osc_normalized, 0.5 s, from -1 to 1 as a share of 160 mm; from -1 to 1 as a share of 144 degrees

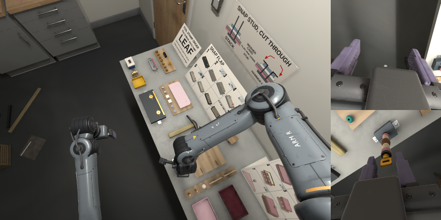R 231 -87 209, 0 0 -100, -99 17 0, 38. L 420 260 264, 0 0 -100, 0 -100 0, 94. Base. Camera 215 -9 1043, 36 -6 -93, -17 -99 0

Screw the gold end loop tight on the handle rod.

[0.000, 0.001, 0.001, 0.000, 0.000, 0.410, 0.99, 0.000, 0.000, 0.000, 0.000, 0.000, 0.000, -1.00, 0.000, 0.000, 0.000]
